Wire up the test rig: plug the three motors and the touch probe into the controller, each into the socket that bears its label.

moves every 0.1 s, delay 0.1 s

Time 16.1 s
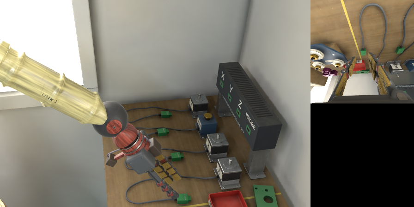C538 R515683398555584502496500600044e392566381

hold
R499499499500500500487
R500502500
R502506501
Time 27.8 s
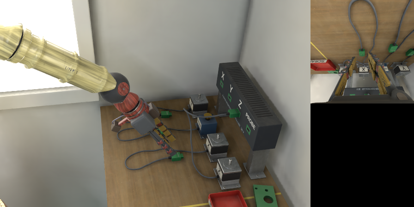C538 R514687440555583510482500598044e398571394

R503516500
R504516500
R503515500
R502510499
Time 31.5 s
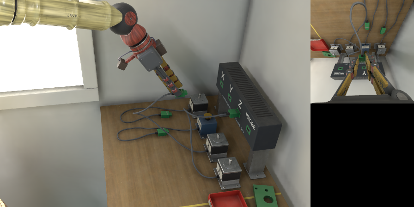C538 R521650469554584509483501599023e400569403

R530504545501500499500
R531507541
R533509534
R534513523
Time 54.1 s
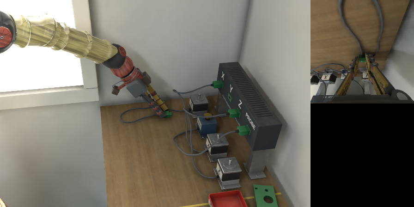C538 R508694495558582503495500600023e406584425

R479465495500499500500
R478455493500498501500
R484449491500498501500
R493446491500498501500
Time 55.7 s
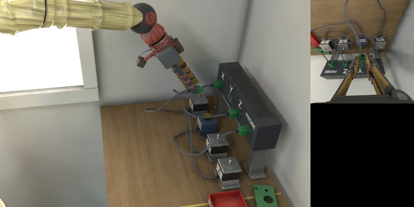C538 R536653471556583509483500599023e412576408

R533513499
R525511501
R516507501
R506501501
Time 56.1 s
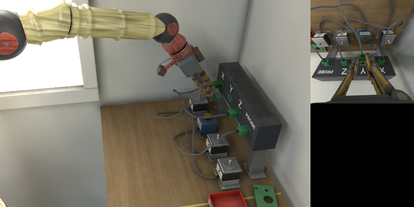C538 R549659471556582509484500599023e421582411

R500499500
hold
R499498499
R500498499
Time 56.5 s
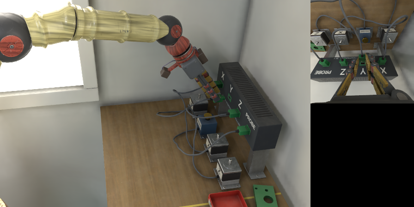C538 R550659471556582509483500599023e422582411

R503498500
R506498501
R508498501
R508499500
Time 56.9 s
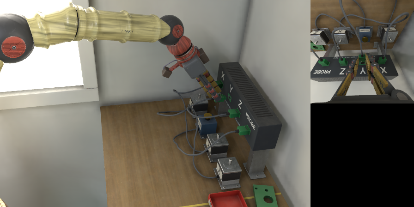C538 R552659472556582509483500599023e424584412

R507499500
R507498500
R508499500
R510499501
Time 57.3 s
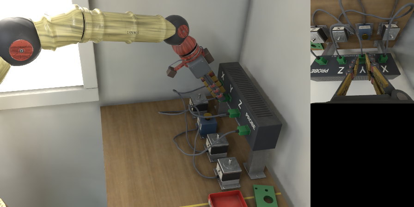C538 R554659472556582509483500599023e426586413

R514500502
R514500502
hold
R510500501
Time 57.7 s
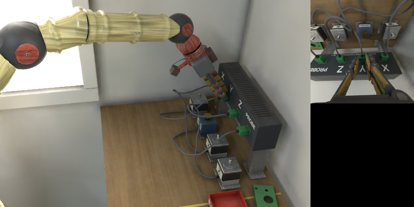C538 R557659473554584509484500599023e429589415

hold
hold
hold
R506499500
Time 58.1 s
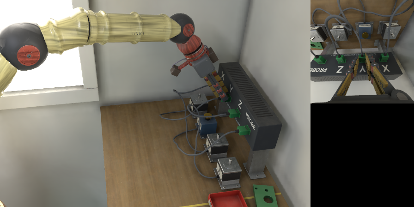C538 R557660473554584509484500599023e430589415

R503498500
R500497499
R497497499
R497497498
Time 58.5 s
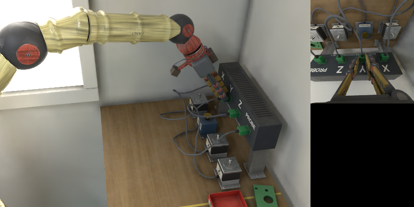C538 R557660473555583509483500599023e429588414

hold
hold
hold
R497496499
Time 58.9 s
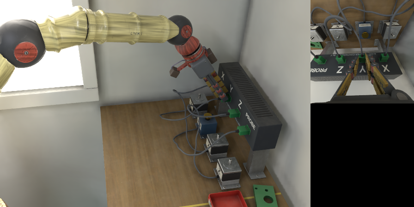C538 R557660473556582509483500599023e427586413

R496495498
hold
hold
R495495498500500500510
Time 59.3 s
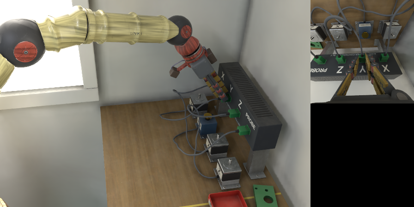C538 R557660473556582509483500599023e426586413

R495495498500500500509
hold
hold
hold
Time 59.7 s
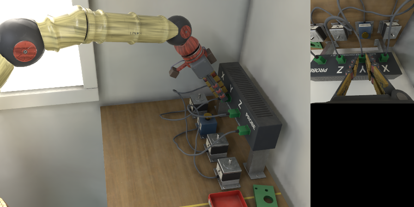C538 R555659472557582509483500599029e426585413

hold
R499498499500500500512
R494492498
R483481496500500500500
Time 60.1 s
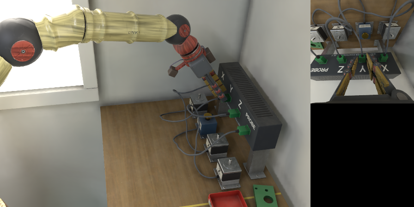C538 R555658472556582509483500599032e425585413

R472471494
R463465493500500500540
R457463492500501500538
R456464492
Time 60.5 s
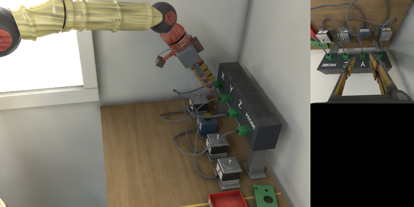C538 R544648470557582510483500599054e417578409

R459467492
R466473493
R476481494
R486489496
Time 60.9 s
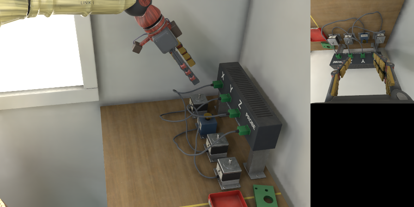C538 R527635467557582509484500599079e401568402

hold
hold
hold
hold
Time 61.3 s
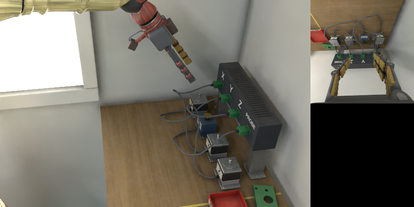C538 R526634467556582509484500599079e400568402

hold
hold
R500499499
hold
hold
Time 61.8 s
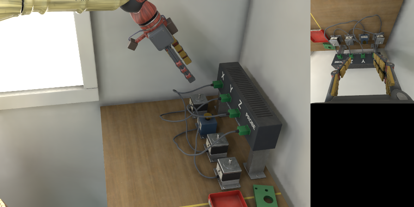C538 R526634467556582509484500599079e400568402

hold
hold
hold
hold
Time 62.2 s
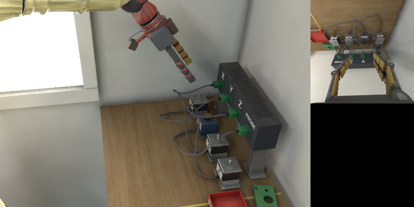C538 R526634467556582509484500599079e400568402

hold
hold
hold
hold
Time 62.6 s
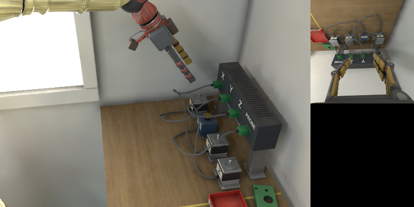C538 R526634467556582509484500599079e400568402

done
